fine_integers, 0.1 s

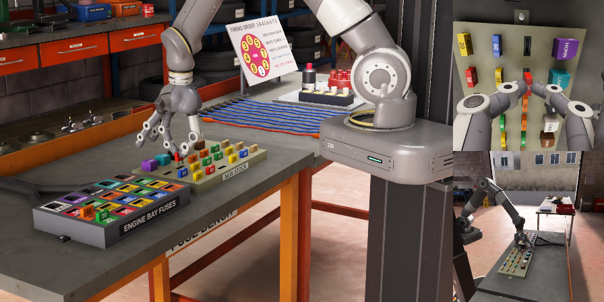R 265 -489 51, 3 -6 -100, 37 -93 6, 4, tips 0 -14 175, 30 108 170, 0 13 177, -30 110 169. Base. Camera 1146 989 563, -55 -79 -29, -82 58 -2
26494,-48877,5126,30243,5895,238,378,0,-1391,17527,3034,10797,16972,0,1317,17731,-3034,10972,16878,0,0,0

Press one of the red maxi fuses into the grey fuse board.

28388,-48076,7212,30256,5893,215,0,0,-323,17060,3034,9997,17372,0,-358,17038,-3034,10272,17278,-2,0,-3
